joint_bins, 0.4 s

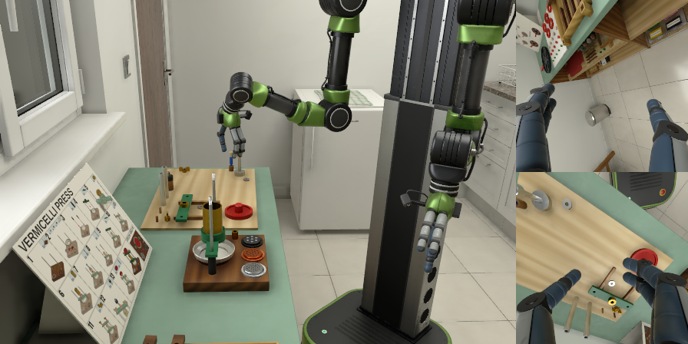R joints 24 -5 120 -36 -98 -121, 377 -421 177, 0 3 -100, 7 100 3, 59, tips 0 -39 145, 12 38 146, -12 38 147. L joints 20 -10 120 0 -104 0, 473 364 168, 67 24 -70, -66 -24 -71, 126, tips 0 75 145, 12 -74 147, -12 -74 147. Torso joints 728. Base. Camera 1292 731 683, -62 -69 -37, -74 67 1

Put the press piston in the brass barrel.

183 123 123 127 133 136 120 128 128 128 128 128 128 128 128 128 128 128 128 128 128 128 255 128 128 128 128 128 128 128 128 128 128 128 128 128
